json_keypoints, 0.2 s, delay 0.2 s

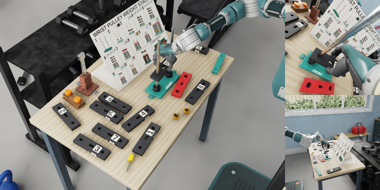R 576 -43 118, 1 -4 -100, 100 0 1, 40, tips 15 18 124, 24 73 125, 6 73 125, -10 43 56, -22 42 51. Base. Camera 54 882 1108, 38 -55 -75, -82 -57 0
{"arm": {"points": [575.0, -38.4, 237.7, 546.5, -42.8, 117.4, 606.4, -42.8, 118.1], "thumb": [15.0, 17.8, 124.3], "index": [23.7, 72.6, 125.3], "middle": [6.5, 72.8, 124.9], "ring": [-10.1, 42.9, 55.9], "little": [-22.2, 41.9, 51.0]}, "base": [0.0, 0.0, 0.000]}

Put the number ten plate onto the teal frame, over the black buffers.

{"arm": {"points": [574.1, -37.7, 177.4, 553.4, -41.8, 57.1, 598.4, -41.8, 57.8], "thumb": [18.0, 51.8, 114.3], "index": [22.4, 55.5, 121.1], "middle": [5.4, 56.7, 119.5], "ring": [-10.2, 43.1, 55.8], "little": [-21.8, 42.0, 51.0]}, "base": [0.0, 0.1, 0.000]}
